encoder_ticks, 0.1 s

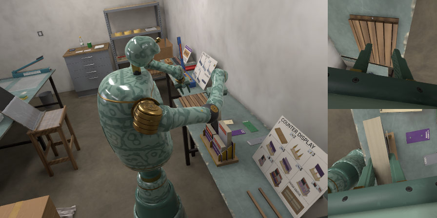R joints 70 -15 -59 60 95 -110 10, 465 171 267, -1 33 -94, 100 0 -1, 26. L joints 55 94 -73 116 80 -73 -50, 375 524 209, 30 25 -92, -93 26 -24, 40. Torso joints 441. Base. Camera 25 -987 933, 9 87 -48, 98 -18 -13
2847,1875,1379,2729,3131,794,2156,26,2679,3113,1223,3369,2956,1213,1484,40,441,0,0,2048

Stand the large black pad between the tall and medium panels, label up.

2846,1867,1378,2716,3124,803,2147,0,2679,3113,1223,3369,2955,1214,1484,40,441,0,0,2048
